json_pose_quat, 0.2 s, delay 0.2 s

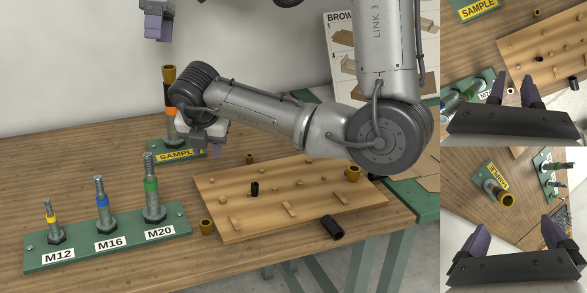R 481 -1 301, -8 41 -91, -25 87 41, 94. L 263 206 167, 6 -39 -92, -99 -16 0, 31. Base. Camera -68 915 672, 33 -77 -55, -92 -39 -1
{"right": {"position": [0.481, -0.001, 0.301], "rotation": [0.012, 0.134, -0.968, -0.212], "gripper": 0.094}, "left": {"position": [0.263, 0.206, 0.167], "rotation": [0.133, 0.745, -0.635, 0.154], "gripper": 0.031}, "base": [0.000, 0.000, 0.000]}

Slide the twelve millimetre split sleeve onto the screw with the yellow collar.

{"left": {"position": [0.211, 0.162, 0.120], "rotation": [0.039, 0.760, -0.648, 0.046]}}
